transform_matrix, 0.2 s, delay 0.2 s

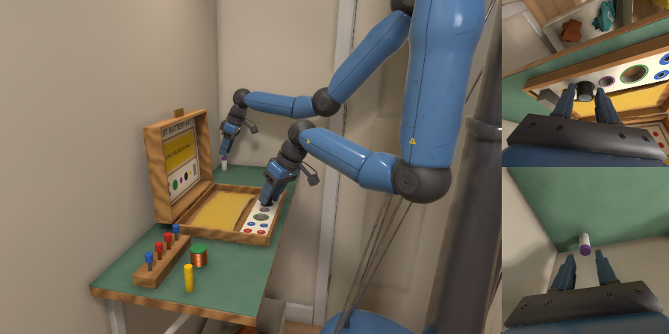R 687 -293 82, 34 3 -94, -10 100 0, 38. L 410 20 47, 41 -9 -91, 41 91 10, 38. Base. Camera 174 861 430, 31 -90 -31, -94 -33 1
right matrix: -0.936 -0.096 0.339 0.687 -0.090 0.995 0.034 -0.293 -0.341 0.001 -0.940 0.082; gripper: 0.038
left matrix: -0.814 0.411 0.410 0.410 0.413 0.906 -0.088 0.020 -0.407 0.097 -0.908 0.047; gripper: 0.038
base: 0.000 0.000 0.000

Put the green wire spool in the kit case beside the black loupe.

right matrix: -0.936 -0.096 0.339 0.687 -0.090 0.995 0.034 -0.292 -0.341 0.001 -0.940 0.082
left matrix: -0.825 0.396 0.403 0.411 0.400 0.913 -0.079 0.027 -0.400 0.096 -0.912 0.073; gripper: 0.052
